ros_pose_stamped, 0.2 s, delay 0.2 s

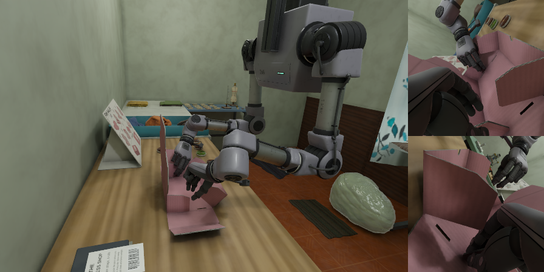R 409 -117 806, 46 15 -87, 7 98 20, 0, tips 13 39 124, 21 51 125, 5 52 125, -12 43 55, -28 40 51. L 403 136 865, 40 -20 -89, 0 98 -21, 24, tips 14 -26 124, 22 -65 125, 5 -66 125, -11 -41 62, -27 -38 56. Base. Camera 564 726 1256, -29 -91 -31, -96 29 6
right_pose: {position: {x: 0.4085, y: -0.1168, z: 0.8055}, orientation: {x: 0.055, y: 0.966, z: 0.090, w: 0.235}}
right_gripper: {position: 0.0000}
right_thumb: {thumb_x: 0.0129, thumb_y: 0.0393, thumb_z: 0.1239}
right_index: {index_x: 0.0207, index_y: 0.0505, index_z: 0.1253}
right_middle: {middle_x: 0.0050, middle_y: 0.0524, middle_z: 0.1255}
right_ring: {ring_x: -0.0118, ring_y: 0.0433, ring_z: 0.0549}
right_little: {little_x: -0.0277, little_y: 0.0398, little_z: 0.0514}
left_pose: {position: {x: 0.4026, y: 0.1358, z: 0.8655}, orientation: {x: -0.021, y: 0.973, z: -0.106, w: 0.204}}
left_gripper: {position: 0.0244}
left_thumb: {thumb_x: 0.0142, thumb_y: -0.0260, thumb_z: 0.1239}
left_index: {index_x: 0.0221, index_y: -0.0648, index_z: 0.1251}
left_middle: {middle_x: 0.0050, middle_y: -0.0661, middle_z: 0.1252}
left_ring: {ring_x: -0.0114, ring_y: -0.0406, ring_z: 0.0620}
left_little: {little_x: -0.0272, little_y: -0.0379, little_z: 0.0564}
base: {forward: 0.0000, left: 0.0000, turn_left: 0.000}

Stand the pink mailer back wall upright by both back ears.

right_pose: {position: {x: 0.4040, y: -0.1171, z: 0.7993}, orientation: {x: 0.058, y: 0.970, z: 0.090, w: 0.220}}
right_thumb: {thumb_x: 0.0232, thumb_y: 0.0693, thumb_z: 0.1094}
right_index: {index_x: 0.0197, index_y: 0.0363, index_z: 0.1189}
right_middle: {middle_x: 0.0050, middle_y: 0.0369, middle_z: 0.1164}
right_ring: {ring_x: -0.0116, ring_y: 0.0421, ring_z: 0.0559}
right_little: {little_x: -0.0275, little_y: 0.0399, little_z: 0.0513}
left_pose: {position: {x: 0.3859, y: 0.1605, z: 0.8895}, orientation: {x: -0.034, y: 0.986, z: -0.143, w: 0.084}}
left_gripper: {position: 0.0308}
left_thumb: {thumb_x: 0.0147, thumb_y: -0.0236, thumb_z: 0.1243}
left_index: {index_x: 0.0229, index_y: -0.0696, index_z: 0.1257}
left_middle: {middle_x: 0.0050, middle_y: -0.0695, middle_z: 0.1256}
left_ring: {ring_x: -0.0115, ring_y: -0.0399, ring_z: 0.0653}
left_little: {little_x: -0.0272, little_y: -0.0380, little_z: 0.0588}
base: {forward: -0.0001, left: 0.0000, turn_left: 0.000}
